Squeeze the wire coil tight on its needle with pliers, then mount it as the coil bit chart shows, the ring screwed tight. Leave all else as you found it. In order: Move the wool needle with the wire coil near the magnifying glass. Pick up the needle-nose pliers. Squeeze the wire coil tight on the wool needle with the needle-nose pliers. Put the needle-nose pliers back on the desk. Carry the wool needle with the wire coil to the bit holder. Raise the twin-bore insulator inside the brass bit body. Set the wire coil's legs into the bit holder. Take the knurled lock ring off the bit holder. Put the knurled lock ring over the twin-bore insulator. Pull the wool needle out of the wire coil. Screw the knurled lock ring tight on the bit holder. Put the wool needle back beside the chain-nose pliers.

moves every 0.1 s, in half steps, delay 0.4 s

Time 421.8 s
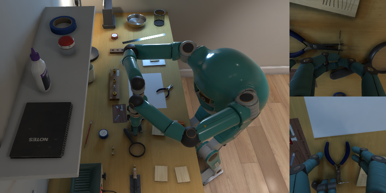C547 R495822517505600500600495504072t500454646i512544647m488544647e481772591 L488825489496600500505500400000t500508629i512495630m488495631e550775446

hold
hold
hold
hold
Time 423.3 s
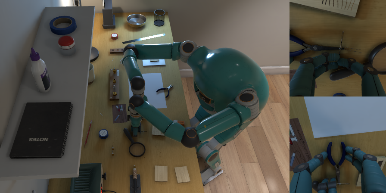C547 R495822517505600500600495504045t500465647i512527649m488526649e481772591 L488826489496600500505500400000t500508629i512496630m488494632e551775446

R498502499t500506499i500495499m500495499 L498498499
R498498499t500499500i500499500m500499500 L498494499
Rt500498500i500502500m500502500 L500492500
Rt500497500i500503500m500503500 L500492500
Rt500496500i500504500m500504500
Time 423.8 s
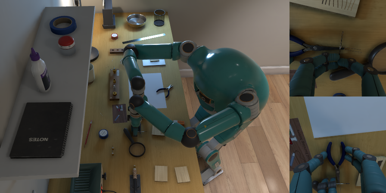C547 R495821517505600500600495504045t500464647i512526649m488526649e481772591 L488826489496600500505500400000t500508629i512496630m488494631e551775446

Rt500493499i500510498m500511498
Rt500486498i500519496m500519497
Rt500484498i500521496
Rt500491499i500512498m500509499
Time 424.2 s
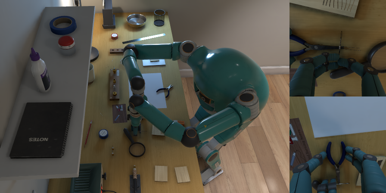C547 R495821517505600500600495504049t500462647i512528649m488528649e481772591 L488824489496600500505500400000t500508629i512496630m488495631e551775446

Rt500501500i500501500 Lt500497499m500504497
Rt500507500i500496501m500499500
Rt500508500m500499500
hold
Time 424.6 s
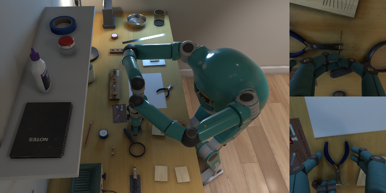C547 R495821517505600500600495504078t500449646i512545647m488543647e481772591 L488824488496600500505500400000t500508629i512496630m488495631e550775446

hold
L502496496t500493496i500506497m500507496
L501492494t500487491i500511493m500512492
L500492496t500483487i500515490m500515489
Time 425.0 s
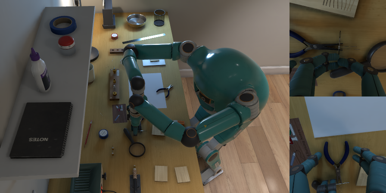C547 R495821517505600500600495504077t500451646i512546647m488546647e481772591 L488824488496600500505500400000t500508629i512495631m488495631e550775446

Li500515489
Lt500485488i500514490m500514490
Lt500487491i500512492m500513492
Lt500482494i500511493m500512493
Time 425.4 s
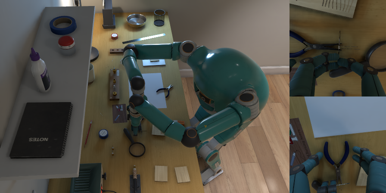C547 R495821517505600500600495504075t500454645i512545647m488545647e481772591 L488823488496600500505500400000t500508629i512495631m488495631e551774445

Lt500480490m500512492
Lt500481489i500512492
Li500514490m500514489
Li500515489
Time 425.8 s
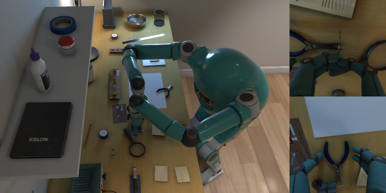C547 R495821517505600500600495504075t500454645i512545647m488545647e481772591 L488823488496600500505500400000t500508630i512495631m488495631e551774445

Lt500484488
Lm500515489
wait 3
R499500502 L498504499501500498500
R497502501 L497510501502498496500
R497504501 L497510501
R498506499 L500508500
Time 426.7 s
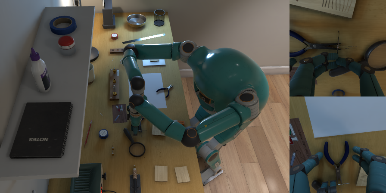C547 R495821517505600500600495504075t500454645i512545647m488545647e481772591 L488823488496600500505500400000t500505632i512493633m488493633e551774445

L500506500
L500504500
hold
L500502500
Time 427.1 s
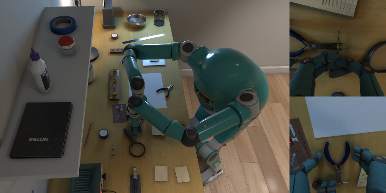C547 R495822518505600500600495504075t500454645i512545647m488545647e481772591 L488824488498600500506501400000t500505632i512493633m488493633e550775446

hold
hold
Rt500498500i500491500m500491500
Ri500483501m500483501
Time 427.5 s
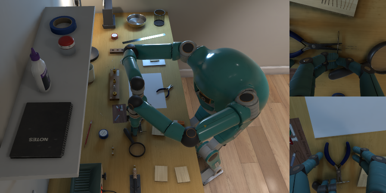C547 R495822517505600500600495504075t500454645i512545647m488545647e481772591 L488825488498600500506501400000t500505632i512493633m488493633e550775446

Rt500504500i500484501m500484501
Rt500526499i500484500m500485500
Rt500528497i500484499m500484499
Rt500530495i500483499m500484499
Rt500532492i500481498m500483498
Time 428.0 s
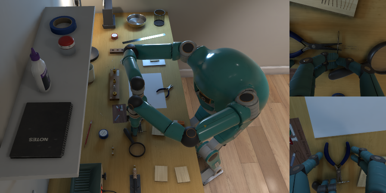C547 R495822517505600500600495504068t500453646i512538647m488538647e481772591 L488825488498600500506501400000t500505632i512493633m488493633e550775446

Rt500532491i500482497
Rt500531489
hold
hold
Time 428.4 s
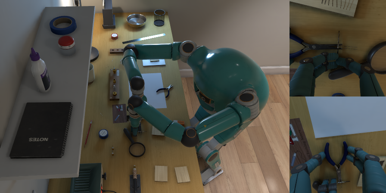C547 R494822518505600500600495503052t500461646i512532649m488530649e481772591 L488825488498600500506500400000t500505632i512493633m488493633e550775446

hold
Rt500502501i500491499m500492499
Rt500499500i500499500m500499500
Rt500499500i500501500m500501500
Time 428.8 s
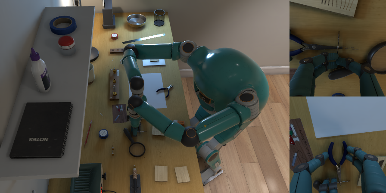C547 R494821517505600500600495503043t500470645i512531650m488529650e481772591 L488825488498600500506500400000t500505632i512493633m488493633e550775446

Rt500499499i500503500m500503500
Rt500499499i500504499m500505499
Rt500494500i500510498m500510498
Rt500488500i500511497m500513497
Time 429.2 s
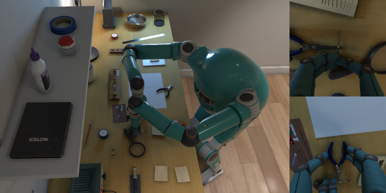C547 R494821517505600500600495503046t500467646i512531650m488529650e481772591 L488825488498600500506500400000t500505632i512493633m488493633e550775446

Rt500488500i500508497m500511497
Rt500490500i500503497m500502498
Rt500501500i500501499m500499499
R500500500t500510500i500496500m500494500
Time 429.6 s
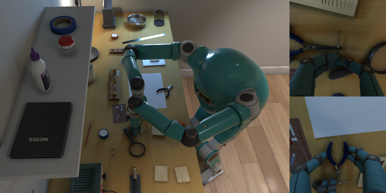C547 R495822517506600500600494504055t500463645i512537649m488535649e481772591 L488825488498600500506501400000t500505632i512493633m488493633e550775446

Rt500517499i500492500m500491500
Rt500516499i500489500m500490500
Rt500512498i500490499m500491499
Rt500508499i500491499m500492499
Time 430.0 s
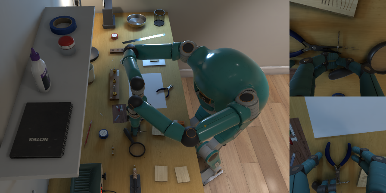C547 R495822517505600500600495504074t500452645i512544646m488542646e481772591 L488825488498600500506501400000t500505632i512493633m488493633e550775446

Rt500504500i500494500
Rm500496500
Rt500501500i500498500m500498500
Rt500501500
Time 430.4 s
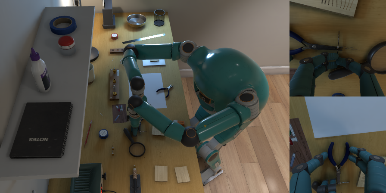C547 R495822518505600500600495504050t500468644i512536646m488534646e481772591 L488825488498600500506500400000t500505632i512493633m488493633e550775446

Rt500500501i500499500m500499500
hold
R500500500t500501500i500499500m500499500 L498500499
R500496500t500501499i500499500m500499500 L498496499
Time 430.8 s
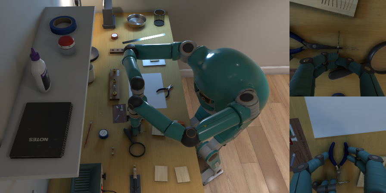C547 R495822518506600500600494504046t500469645i512533646m488532646e481772591 L488825488498600500506500400000t500505632i512493633m488493633e550775446

R498496499t500499499i500502500m500502500 L500492500499500502500
Rt500498499i500503500m500503500 L500488500499500506500
R500498500t500497500i500504500m500505500 L500492500498500508500
Rt500492500i500508500m500508500
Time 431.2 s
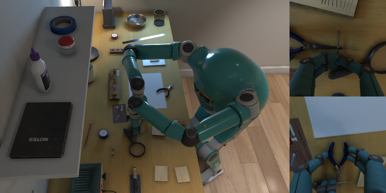C547 R495822518506600500600494504048t500468646i512534646m488532646e481772591 L488825488498600500506500400000t500505632i512493633m488493633e550775446

Rt500486500i500513500m500511500 L500500500
Rt500486500i500513500
Rt500493500i500505500m500506500
Rt500499500i500499500
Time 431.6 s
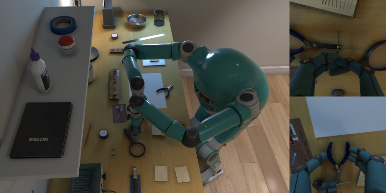C547 R495821517505600500600495504055t500464645i512537646m488535646e481772591 L488823488494600499506500400000t500505632i512493633m488493633e551774445

Rt500502500
hold
hold
R503502499 L496502503502504501500
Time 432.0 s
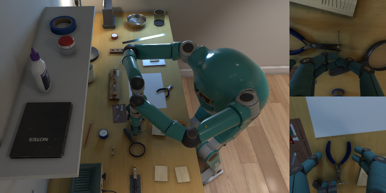C547 R495821517505600500600495504078t500451645i512548646m488545646e481772591 L487823488494600499506500400000t500505632i512493633m488493633e551774445

R504502500 L493504505501506503500
R504504500 L496506504
R502506501 L499506502
L500506500
L500506500
hold
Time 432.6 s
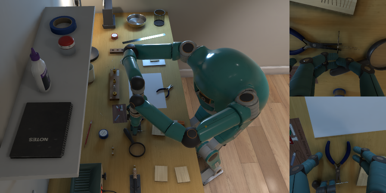C547 R495821517505600500600495504076t500452645i512547646m488545646e481772591 L487824488493600500503500400000t500505632i512493633m488493633e551775445

hold
Rt500509500i500491500m500492500
Rt500512500i500492501m500494501
Rt500507500m500494501
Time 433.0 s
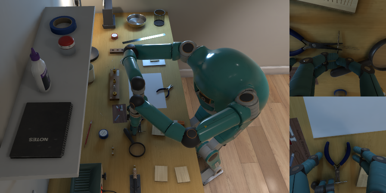C547 R495822517505600500600495504076t500453645i512547646m488546646e481773591 L487825489493600500503500400000t500505632i512493633m488493633e551775445

Rt500510500i500494501m500495501
Rt500510500i500494501m500494501
Rt500511500i500494501m500494501
Rt500511499m500494500
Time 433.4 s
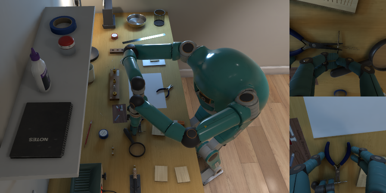C547 R495822518505600500600495504063t500460645i512541647m488540647e481772591 L487825489493600500503500400000t500505632i512493633m488493633e551775445

Rt500512498m500493500
Rt500512498m500493500
Ri500493500
hold
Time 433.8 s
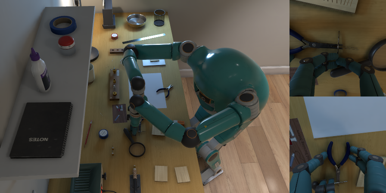C547 R495822518505600500600495504054t500466646i512539648m488536648e481772591 L487825489493600500503500400000t500505632i512493633m488493633e551775445

hold
R500504500500498496500
R498504499499498493500
R500504500500500496500
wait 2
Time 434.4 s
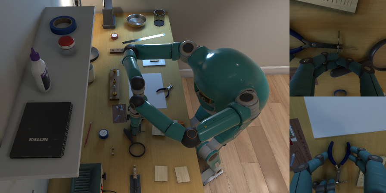C547 R495822518506600500600494503053t500467646i512540649m488536649e481772591 L487825489493600500503500400000t500505632i512493633m488493633e551775445

Rt500511499i500482498m500482498
Rt500516498i500480498
Rt500522497
Rt500526495i500484498
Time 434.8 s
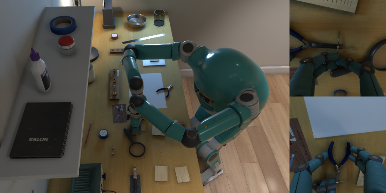C547 R495822518508600500600492504052t500468646i512539649m488536649e481773591 L487825488493600500503500400000t500505632i512493633m488493633e551775445

Rt500529492
Rt500532488
Rt500532488
R503508499
hold
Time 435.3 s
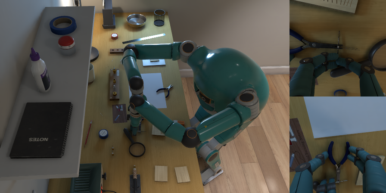C547 R495821518508600500600492504049t500469647i512537649m488533649e481772591 L487825488493600500503500400000t500505632i512493633m488493633e551775445

hold
R504504500t500502499i500486498m500486498
R504502500t500501500i500495500m500495500
Rt500500499i500501500m500501500
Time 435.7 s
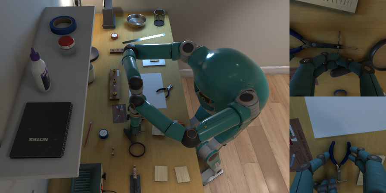C547 R494821518509600500600491503049t500472647i512539649m488536649e481772591 L487825489493600500503500400000t500505632i512493633m488493633e551775445

Rt500501500i500504500m500504500
R501502498t500500499i500505500m500505500
Rt500498500i500505500m500505500
R500498500t500486499i500512498m500510498 L500498500
R500494500t500482498i500516497 L500496500
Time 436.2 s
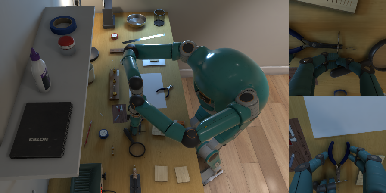C547 R495821518509600500600491503053t500468647i512539649m488536649e481772591 L487825488493600500503500400000t500505632i512493633m488493633e551775445

R498488499t500484498i500510498m500505498 L500488500
R498480499t500495500i500501499 L501480498
R497472501t500502500i500494499m500499499 L503474499
R497470501i500492499 L503472499
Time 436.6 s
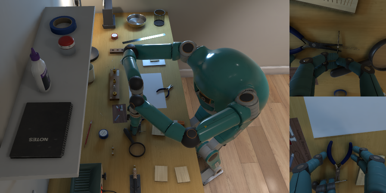C547 R495821517509600500600491504069t500460646i512548649m488543649e481773591 L487825489493600500503500400000t500505632i512493633m488493633e551775445

R499482502i500493500 L502482501
R500494500
L500500500
hold
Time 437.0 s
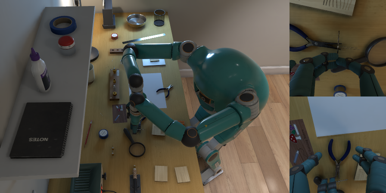C547 R495816517508600500600492504080t500452645i512551647m488546647e481771591 L487820488493600500503500400000t500505632i512493633m488493633e551773445

hold
Rt500496502i500504501m500504501
Rt500488503i500513502m500514502
Rt500479502i500522501m500523501
Rt500476499i500522499m500523499
Rt500484498i500516498m500515498
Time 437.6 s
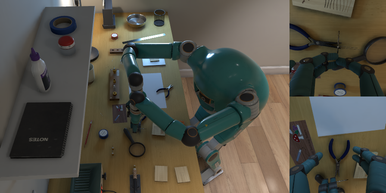C547 R494815517509600500600491504076t500453645i512546647m488545647e481769591 L487819488493600500503500400000t500505632i512493633m488493633e551772445

Rm500507498
Rt500498499i500503499
hold
Rt500504499i500496500m500496500 L499498497
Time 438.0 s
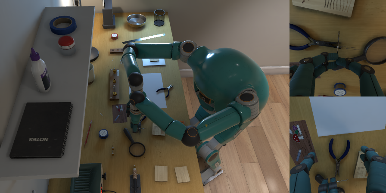C547 R494815517509600500600491504123t500429647i512569648m488570648e481769591 L487819488493600500503500400000t500505632i512493633m488493633e551772445

Rt500512500i500488500m500488500 L500490487
Ri500488500m500488500 L499480470
Rt500510500i500489500m500489500 L498476450501500498500
Rt500507500i500489500m500489500 L499476435500498496500
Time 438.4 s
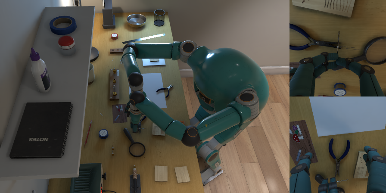C547 R494815517509600500600491504126t500425646i512574647m488573647e481769591 L487819488493600500503500400000t500505632i512493633m488493633e551772445

R500500496t500506500i500489500m500489500 L498482432500496496500
R502500492t500505500i500489500m500489500 L499488439500496496500
R501498489499500502500t500506499i500489498m500489497 L498494450500496496500
R501498489t500507499i500489494m500489493 L499496462
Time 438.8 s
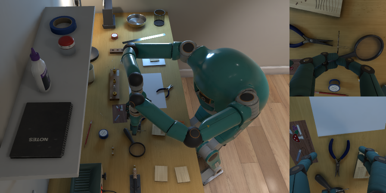C547 R495815517509600500600491504103t500439646i512559647m488559647e481769591 L487815481494600500503501400000t500505632i512493633m488493633e552770442

R501498489501502503500t500508499i500488488m500487487 L500498478
R502500487501502503500t500509498i500488486m500488487
R501500485501502503500t500509495i500489490m500489491 L500500500498500499500
R500500482500502504500t500510492i500490495m500490496
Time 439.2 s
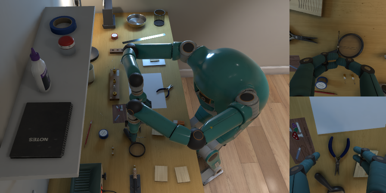C547 R495815516508600500600492504081t500446646i512545646m488544645e481770589 L486812468497600500506501400000t500505632i512493633m488493633e555768438

R501502480t500510488i500490498m500491498
R503504481499500502500t500511489i500494499m500494499
R501506480501500503500t500509493i500495500m500496500
R501506480500500504500t500507497i500497500
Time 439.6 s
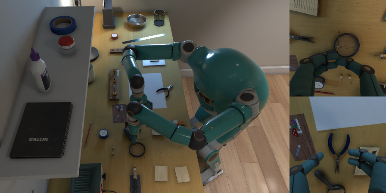C547 R495815513506600500600494502055t500457642i512530632m488529632e481769586 L487812467497600500506500400000t500505632i512493633m488493633e555767437

R502506483t500506499
R500506487499502502500t500505500m500499500
R500506487t500504500
R502504487t500505499i500497499m500497499
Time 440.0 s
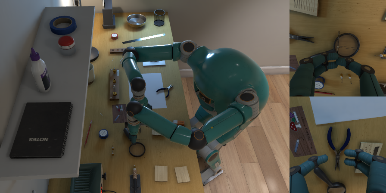C547 R495815508504600500600496502034t500470630i512522631m488522631e481770582 L487812467497600500506500400000t500505632i512493633m488493633e555767438

R502504487499500502500t500501500i500499500m500499500
R501506489t500503499i500497499m500497499
R501506489t500501500i500501500m500501500
R500504491501502503500
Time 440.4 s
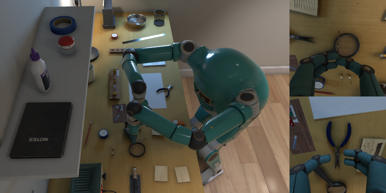C547 R495817505502600500600498501027t500476630i512520631m488521631e481770579 L487812467497600500506500400000t500505632i512493633m488493633e555767438

R500504491
R499504493
R500502496
hold
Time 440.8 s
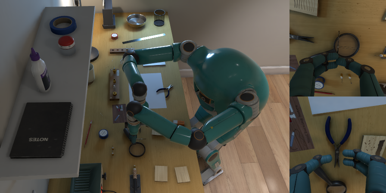C547 R495818503501600500600499501023t500479629i512519630m488519630e482771576 L487812467497600500506500400000t500505632i512493633m488493633e555767438

hold
R499514502500504500500
R497528505499508502500
R497532505499508502500
